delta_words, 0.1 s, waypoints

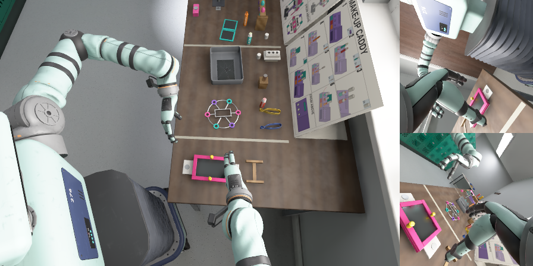R 70 717 161, 12 92 37, -14 -35 93, 81, tips 13 -11 103, 20 89 104, 5 89 105. L -103 723 305, 30 91 -29, 16 25 96, 81, tips 12 8 104, 17 -87 105, 3 -87 105. Base. Camera 850, -3 93 37, 100 4 0

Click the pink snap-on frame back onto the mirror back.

done
